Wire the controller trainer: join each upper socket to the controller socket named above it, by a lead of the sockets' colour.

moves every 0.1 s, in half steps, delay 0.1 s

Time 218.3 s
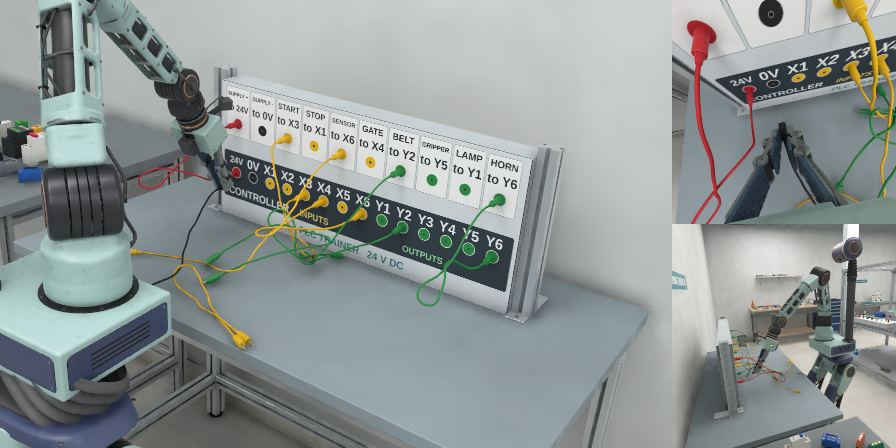C524 R448663669527587542584500446011e398548578

R529506542e514526532
R517500524502500500500e514512516
R507500511e507504505
Re502502502
hold
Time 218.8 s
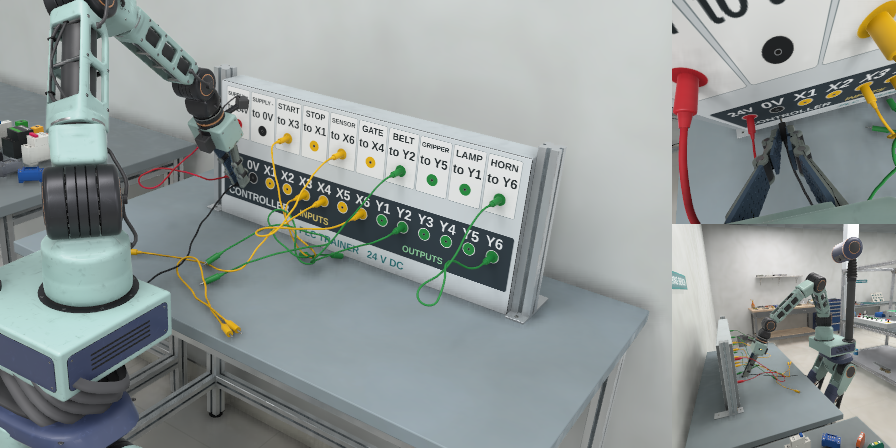C524 R455665680529586542582500443011e400555586

hold
hold
hold
hold
hold
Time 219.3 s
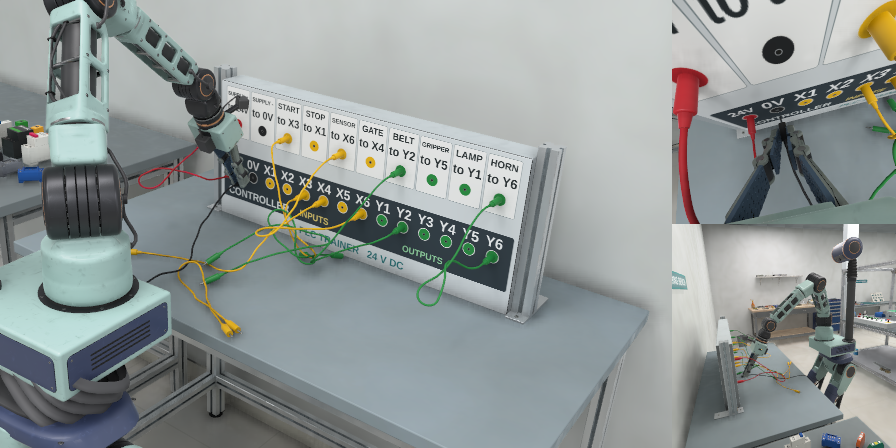C524 R455665680529586542582500443011e400555586

hold
R501498506
R503498510
R505500511
R505500509
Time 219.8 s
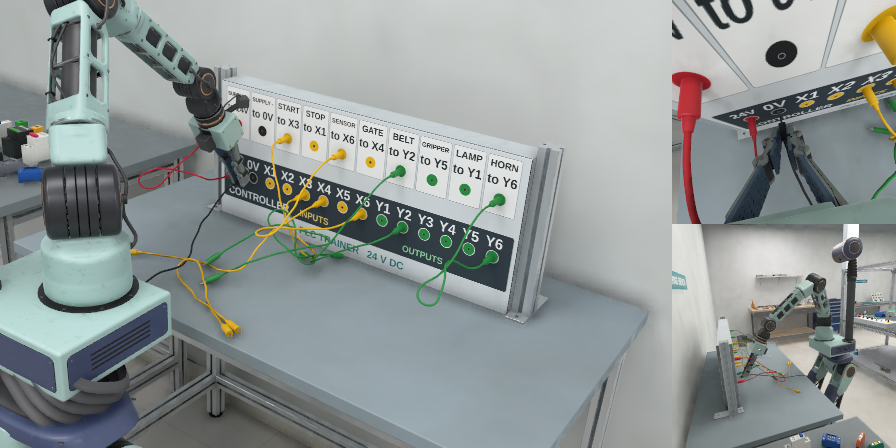C524 R455664681529586541582500443011e400555587

R505498509
R507498511
R507500511
R507500509
R507500511
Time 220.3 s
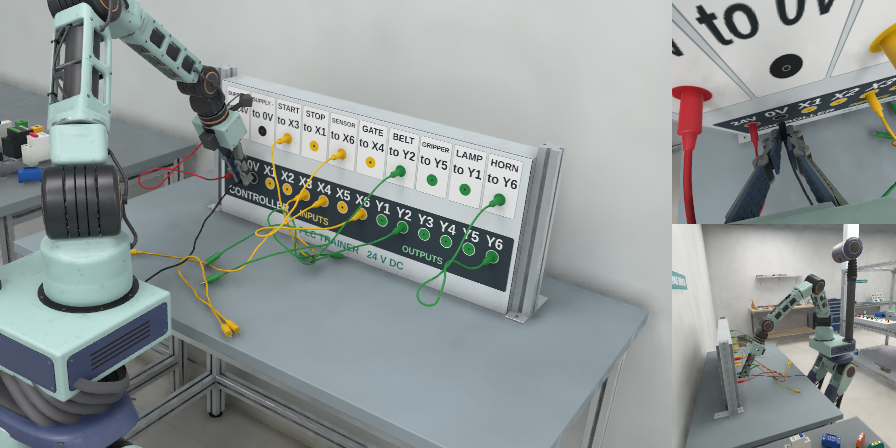C524 R456664683528587541582500443011e401557588

hold
R500502500500500500500
R500502500
hold
hold
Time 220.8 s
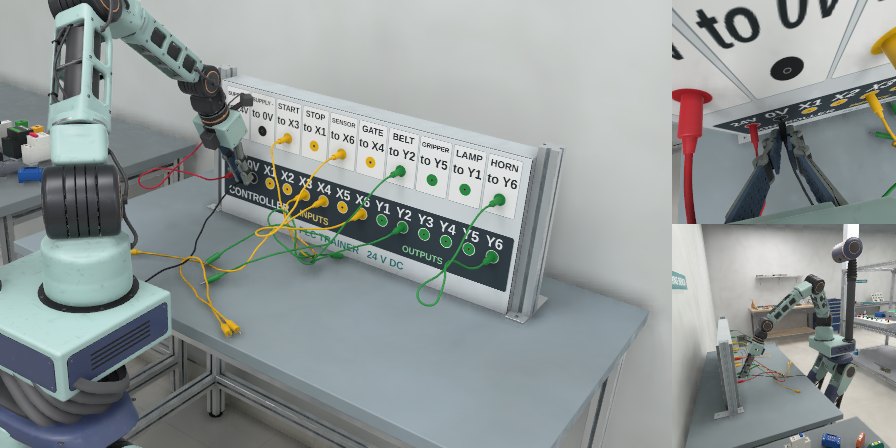C524 R456664683528587541582500443011e401557589

hold
R502502502
R505502507
R511502513
R514502520
R517502524
